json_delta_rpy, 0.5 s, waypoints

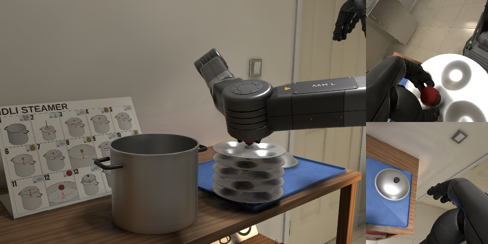R 436 41 459, 0 0 -100, 100 0 0, 96, tips 15 -12 123, 21 106 124, 4 106 125, -13 107 122, -28 104 102. L 445 355 181, 0 0 -100, 25 97 0, 29, tips 14 -24 124, 24 -69 126, 6 -66 126, -9 -40 59, -21 -40 54. Base. Camera -410 842 403, 93 -32 -18, -33 -95 0

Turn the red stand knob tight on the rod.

{"right": {"position": {"x": -1.0, "y": 1.1, "z": 0.3}}, "left": {"position": {"x": -1.7, "y": 2.4, "z": -0.3}, "rotation": {"roll": 0.3, "pitch": -0.3, "yaw": 61.1}, "grip": 0.40, "thumb": {"thumb_x": 0.9, "thumb_y": 2.8, "thumb_z": -0.2}, "index": {"index_x": 0.0, "index_y": -4.0, "index_z": -1.0}, "middle": {"middle_x": 0.1, "middle_y": -8.4, "middle_z": -1.1}, "ring": {"ring_x": 0.0, "ring_y": 0.1, "ring_z": 3.5}, "little": {"little_x": -0.1, "little_y": 1.4, "little_z": 5.5}}}
